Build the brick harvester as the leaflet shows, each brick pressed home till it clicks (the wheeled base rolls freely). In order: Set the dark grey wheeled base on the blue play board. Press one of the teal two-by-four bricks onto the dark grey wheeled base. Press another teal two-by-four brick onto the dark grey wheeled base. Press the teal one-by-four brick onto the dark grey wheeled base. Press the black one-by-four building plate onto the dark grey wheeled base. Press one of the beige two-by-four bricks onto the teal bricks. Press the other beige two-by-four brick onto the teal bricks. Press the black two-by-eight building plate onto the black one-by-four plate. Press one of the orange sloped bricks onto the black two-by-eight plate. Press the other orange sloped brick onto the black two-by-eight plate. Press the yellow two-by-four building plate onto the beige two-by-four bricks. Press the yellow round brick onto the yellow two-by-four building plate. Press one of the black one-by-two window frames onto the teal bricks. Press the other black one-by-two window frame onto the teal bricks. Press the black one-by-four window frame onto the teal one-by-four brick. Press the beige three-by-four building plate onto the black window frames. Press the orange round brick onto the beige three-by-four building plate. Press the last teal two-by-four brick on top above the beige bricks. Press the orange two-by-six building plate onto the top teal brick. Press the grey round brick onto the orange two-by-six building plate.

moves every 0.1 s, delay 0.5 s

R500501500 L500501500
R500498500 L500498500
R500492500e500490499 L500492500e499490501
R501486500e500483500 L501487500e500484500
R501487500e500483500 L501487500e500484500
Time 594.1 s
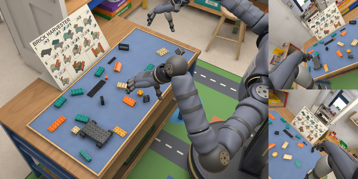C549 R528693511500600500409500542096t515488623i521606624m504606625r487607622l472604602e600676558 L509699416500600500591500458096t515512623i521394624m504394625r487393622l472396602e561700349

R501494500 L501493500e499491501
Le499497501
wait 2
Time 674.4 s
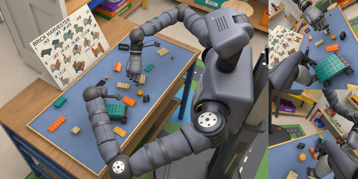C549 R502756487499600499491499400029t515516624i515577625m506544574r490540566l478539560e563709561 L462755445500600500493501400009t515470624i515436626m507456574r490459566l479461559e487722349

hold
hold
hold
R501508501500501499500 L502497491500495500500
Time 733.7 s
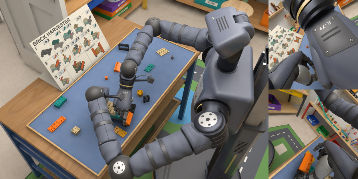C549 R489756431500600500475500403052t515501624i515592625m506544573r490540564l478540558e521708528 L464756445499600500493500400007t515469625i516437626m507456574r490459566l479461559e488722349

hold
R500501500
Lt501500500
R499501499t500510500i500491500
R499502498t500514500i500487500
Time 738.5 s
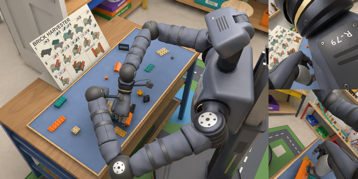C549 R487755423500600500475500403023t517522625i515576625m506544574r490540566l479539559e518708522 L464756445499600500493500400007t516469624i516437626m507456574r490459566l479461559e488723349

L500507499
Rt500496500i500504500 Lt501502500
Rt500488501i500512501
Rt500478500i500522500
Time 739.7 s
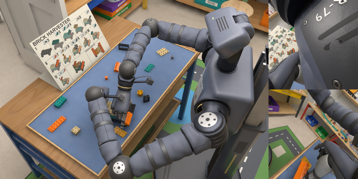C549 R487751424500600500475500403065t515492624i515601625m506544574r490540566l479539559e518706523 L464756445499600500493500400007t515469624i515437626m507456574r490459566l479461559e488723349

R505503542500505500500t500511498i500492499
R503505556500511499500t500510493i500491489
R498507563500519499500t500511486i500489484
R492509565500526500500t501511485i501490484e543495542
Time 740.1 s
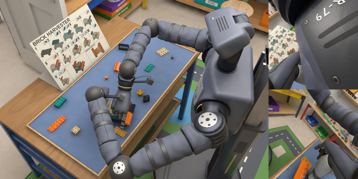C549 R488751424500600500475500403066t515491624i515600625m506544574r490540566l479539559e518706523 L464756445499600500493500400007t515469624i515437625m507456574r490459566l479461559e488723349

R488511565500529500500t500508492i500497496
R487510564500530499500t500505497i500497499m500500499r500500499
R488511565500530499500t500501497i500498498m500500499
R487511565501530500500t500500499i500498499
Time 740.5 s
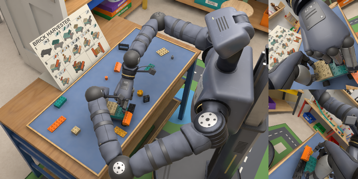C549 R489752445500600500463500407042t515507621i515584620m506544574r490540566l479539559e528707537 L464756445499600500493500400007t515469624i515437626m507456574r490459566l479461559e488723349

R487511565501530500500t500505499i501495498m500500497r500500497l500500498
R487511565501530500500t500501499i500500499m500500501r500500501l500499500e529497512
R487510565500530500500t500502499i500499499m500500501r500500501e525497509
R488510564500530500500t501498499i500502500m500500502e521498507 Lt501503501
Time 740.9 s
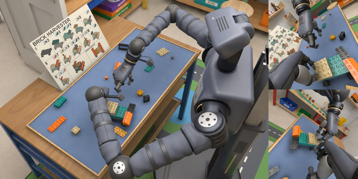C549 R485756474500600499426499432029t516517609i516577611m506544574r490540566l479539559e547706554 L464756445499600500493500400007t515469624i515437626m507456574r490459566l479461559e488723349

R489512561501528500500l500500501
R489513554501525500500i500501499
R493517534501516500500
R497519514501507500500
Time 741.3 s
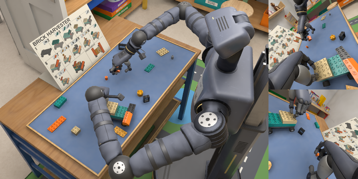C549 R479760503500600499404500473025t516519607i516574608m506543573r490540565l479539559e563707561 L464756445499600500493500400007t515469624i515437626m507456574r490459566l479461559e488723349

R499514503
hold
R499502499500500500500
hold
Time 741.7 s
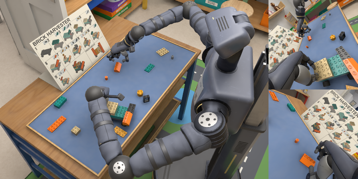C549 R475765528500600499401500512027t517518607i516576608m506544574r490540566l479539560e570707563 L464756445499600500493500400007t515469624i515437626m507456574r490459566l479461559e488723349

hold
R499508499 Lt502503501
R499516499500500499500
R500519499
R500518499
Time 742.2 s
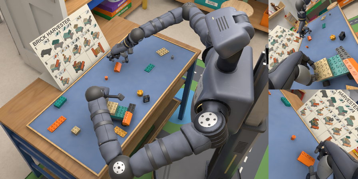C549 R475769530500600500401500516027t517518607i516576607m506544574r490540566l479539560e570709563 L464756445499600500493500400007t515469624i515437626m507456574r490459566l479461559e488723349

R500517500 Lt501503501
R499514500
R499508500
hold
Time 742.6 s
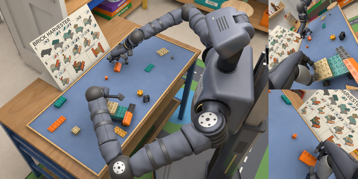C549 R474773530500600500401501516027t517518607i516576607m506544574r490540566l479539560e569710563 L464756445499600500493500400007t515469625i515437626m507456574r490459566l479461559e488723349

R501507500m500500503
hold
Lt501503500
Rt500505500i500496501
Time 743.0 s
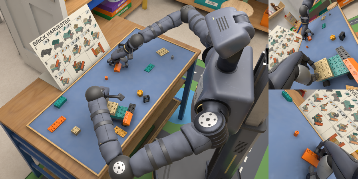C549 R474778529500600500401500516027t517518607i516576607m506543572r490540566l479539560e568713562 L464756445499600500493500400007t515469625i515437626m507456574r490459566l479461559e488723349

Rm500500502
Ri500495500 Lt500503501
Ri501495500
Rt500501500i501495500 Lt500503501
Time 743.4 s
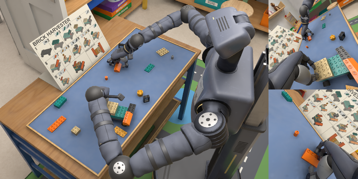C549 R474778529500600500401500516027t517518607i516576607m506543572r490540566l479539560e568713562 L464756445499600500493500400007t515469625i515437626m507456574r490459566l479461559e488723349

Ri501495500
Rt501503500i500500499
Rt501504500
Rt501504500i500501500
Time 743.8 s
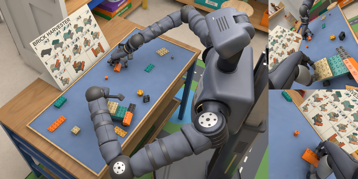C549 R474778529500600500401500516020t517522607i517572608m506543572r490540566l479539560e568713562 L464756445499600500493500400007t515469624i515437626m507456574r490459566l479461559e488723349

Rt500501500 Li500500499
Rt500503498i501495499m500500501r500500499l500501499
Rt500508496i501491496m500500498r500500497l501500497
Rt501511495i502488495m500500497 Lt501504501
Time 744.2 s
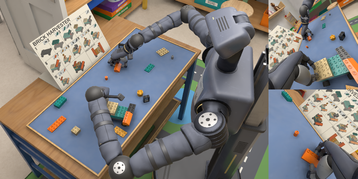C549 R474778529500600500401500516016t517524607i517569608m506543572r490540566l479539560e568713562 L464756445499600500493500400007t515469624i515437626m507456574r490459566l479461559e488723349

Ri502490496m500500497r500500497l501501497 Li500500501
R501506500t501513496i502489496m500500497r500500497l501501497
Rm500500497r500500497
Rm500500497r500500497l500500498
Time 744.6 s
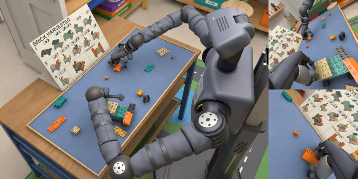C549 R474778529500600500401500516015t517526607i517569608m506543572r490540566l478539560e568713562 L464756445499600500493500400007t515469624i515437625m507456574r490459566l479461559e488723349

R501504500m500500497r500500497l500500498
R501496500
R501486497m500501497r500501498l500501498e502491502
R503476485t501510496i501490496r500501498e498488501
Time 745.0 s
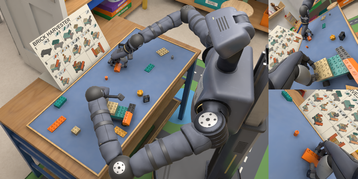C549 R474778529500600500401500516015t518526606i518568607m506544568r490540562l479540555e568713562 L464756445499600500493500400007t515469624i516437626m507456574r490459566l479461559e488723349

R507475470500501500500t500507497i500494498 Lt502503501
R510480456500502500500t500506497i500495498r500501498l500501499
R511487447
R512491443500502499500t501508497i501493498r499501499
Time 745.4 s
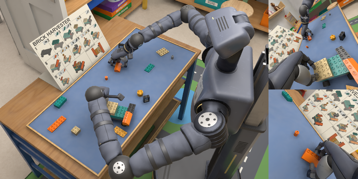C549 R475777529501600500401501516015t517526607i518568608m506544565r490540559l479540553e568712562 L464756445499600500493500400007t515469624i516437626m507456574r490459566l479461559e488723349

R513491443t501509496i501492497r499502500e466500486
R513491444500502500500t501510496i502491497
R512491444t501512495i502490496
R513492444500501499500t501513495i502489496
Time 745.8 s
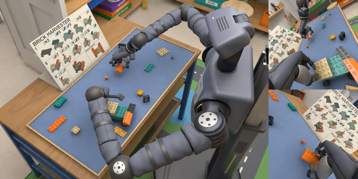C549 R478766514500600500402500518016t517526607i517568607m506545563r490541557l478541551e566710562 L464756445499600500493500400007t515469624i516437626m507456574r490459566l479461559e488723349

R513492444500502499500r500500499 Lt501503501
R512491443500502500500e454500460
R512492444500502500500e456499455
R512494449e462497454
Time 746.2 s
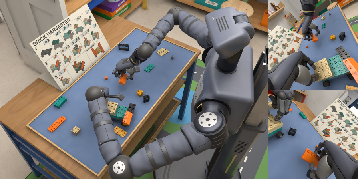C549 R484762489500600500402500521016t517526607i518568608m506545563r490543556l478542551e552711556 L464756445499600500493500400007t515469624i516437626m507456574r490459566l479461559e487723349

R510497457500501499500e469488458
R505507475e482489474
R501515492
R499512500t501511495i501491496 Lt500504501
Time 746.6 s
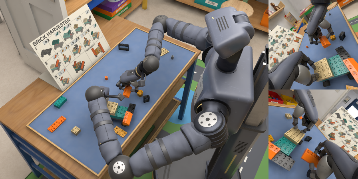C549 R490757464500600500403500523016t517526607i518567608m506545563r490543556l478542551e532713541 L464756445499600500493500400007t515469625i516437626m507456574r490459566l479461559e487723349

R499505501t501507497i501494498
Rt500506497i500495498
hold
hold
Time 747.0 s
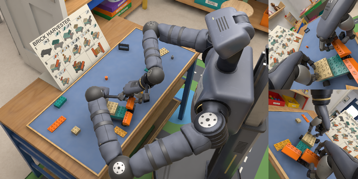C549 R494758449501600500403501525016t517526607i518567608m506545563r490543556l478542551e519711524 L464756445499600500493500400007t515469624i516437626m507456574r490459566l479461559e487723349

hold
hold
R500503501499500500500
R501505501498500499500
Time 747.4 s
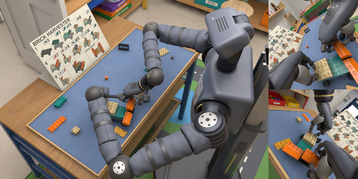C549 R494759449501600500403501525016t517525607i517568608m506545563r490543556l478542551e519712524 L464756445499600500493500400007t515469625i516437626m507456574r490459566l479461559e487723349

R501507501 Lt501504500
R499507500
R499508500
R499509499
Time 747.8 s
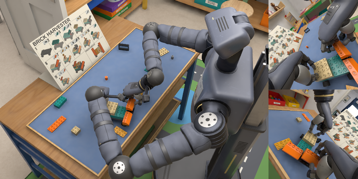C549 R494759449501600499403501524016t517526607i517568608m506545563r490543556l478542551e519712524 L464756445499600500493500400007t515469625i516437626m507456574r490459566l479461559e487723349

R499510499 Lt502503501
R499509499
R498506500
R498504501 Li499500499
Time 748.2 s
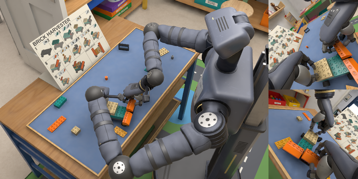C549 R494762449502600498403502524016t517526607i517568608m506545563r490543556l478542551e520714525 L464756445499600500493500400008t515470624i516437626m507456574r490459566l479461559e487723349

R498504501
R499504500
R499504499
Rt501508497i501493498 Lt502502501
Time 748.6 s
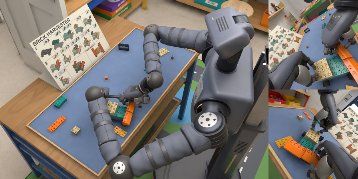C549 R494765449502600498403502525016t517526607i517568608m506545563r490543556l478542551e520716525 L464756445499600500493500400008t515470624i516437626m507456574r490459566l479461559e488723349

Rt501509497i501492498 Lt502502502
R499504499t501510496i501491497
Rt502511496i502490496
R499505499t502513496i502489496
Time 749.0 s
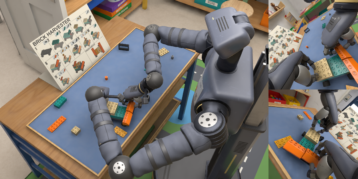C549 R494766449501600498403502524016t517526607i517568607m506545563r490543556l478542551e521716525 L464756445499600500493500400008t515470624i515437625m507456574r490459566l479461559e488723349

R499506499
R499507499 Lt502502500
Rt502513495
hold
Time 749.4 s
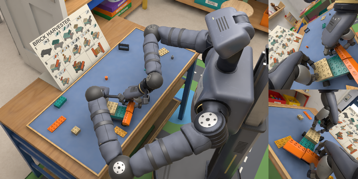C549 R494766449501600498403502525016t517526606i517568607m506545563r490543556l478542551e521716525 L464756445499600500493500400007t515469625i515438625m507456574r490459566l479461559e487723349

R500506500
Li500500501
hold
hold
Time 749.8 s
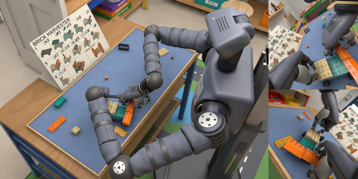C549 R494766449501600498403501525016t517526607i517568607m506545563r490543556l478542551e521716525 L464756445499600500493500400007t515469625i515438625m507456574r490459566l479461559e487723349

R499504500
R499503500 Lt503503500
R499501500 Li500500499
R499500500
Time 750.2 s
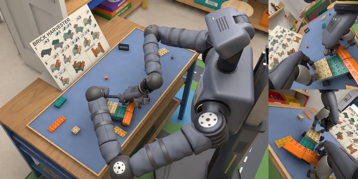C549 R494766449501600498403501524016t517526606i517568607m506545563r490543556l478542551e521716525 L464756445499600500493500400007t515469624i515437626m507456574r490459566l479461559e487723349

R499499500t501511496i501491497 Lt502502501
R500498500t501507497i501494498
Rt501506498i501495499
R499500500
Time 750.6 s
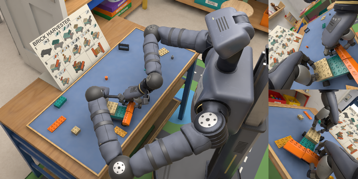C549 R494766449501600498403502524016t517526607i518568607m506545563r490543556l478542551e521716525 L464756445499600500493500400007t515469624i515437626m507456574r490459566l479461559e487723349

Ri500495498
hold
R500502500 Lt501502501
R502502500498501497500
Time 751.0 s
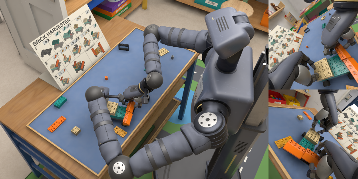C549 R494765449501600498403502524016t518526607i517568608m506545563r490543556l478542551e520716525 L464756445499600500493500400007t516469624i515437625m507456574r490459566l479461559e487723349

R503503500497501495500
R501503500498501496500 Lt500502501
hold
hold
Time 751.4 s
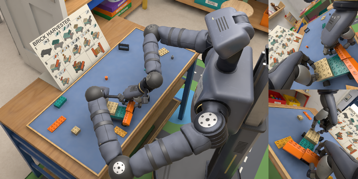C549 R494765449501600498403502524016t518526607i517568608m506545563r490543556l478542551e520716525 L464756445499600500493500400007t516469624i515437625m507456574r490459566l479461559e487723349

R499503500
Lt501503501
hold
R499502500
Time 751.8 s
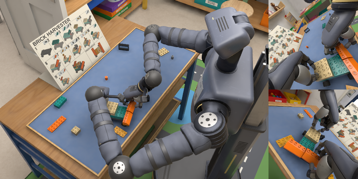C549 R495765449507600495404508526016t518526607i517568608m506545563r490543556l478542551e521717526 L464756445499600500493500400007t515469625i515437625m507456574r490459566l479461559e487723349

R498503501
R498504500
Lt501503500
R499503499
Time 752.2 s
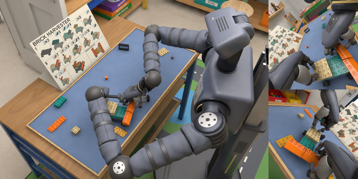C549 R495766449507600495404508526016t518526607i517568608m506545563r490543556l478542551e521717525 L464756445499600500493500400007t515469625i515437625m507456574r490459566l479461559e487723349

hold
hold
hold
R499503499t501507497i501494498
R499504500t501508497i501493498e500497501
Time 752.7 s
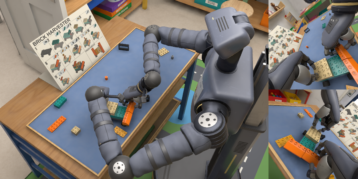C549 R494766449507600495404508526016t518526607i517568608m506545563r490543556l478542551e521717525 L464756445499600500493500400007t515469625i515437625m507456574r490459566l479461559e487723349

R500505500t501510496i501492497e500497501
R500506500500500500500t501511496i502490496
Rt501512496i502489496
hold
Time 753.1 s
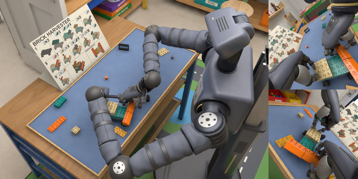C549 R494766449507600495404508526016t517526607i517568607m506545563r490543556l478542551e521717525 L464756445499600500493500400007t515469624i515437625m507456574r490459566l479461559e487723349

hold
hold
R499505500t501506498i501494498 Lt502502501
R499504500t500500499i500499500
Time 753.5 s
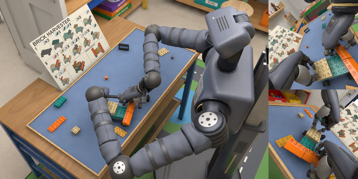C549 R494767449506600495404507526016t517526606i517568607m506545563r490543556l478542551e521717526 L464756445499600500493500400007t514469624i515437625m507456574r490459566l479461559e488723349

Rt500498500i500501500
R500503499t500497500i500503500
R500501500t500496501i500505500
R500497500t499495500i499505500m500500502r500499502l500499501 Lt501502501
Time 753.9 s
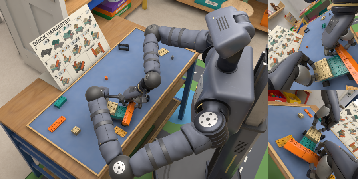C549 R494767449506600495404507526016t517526606i517568607m506545563r490543556l478542551e521717526 L464756445499600500493500400007t514469624i515437625m507456574r490459566l479461559e488723349

R499487500m500499507r500497503l501497503
R499479500m500498508r500498506l501498505
R500477500i500501500m500499508r500499504l500499503
R499480500m500500505l500500502
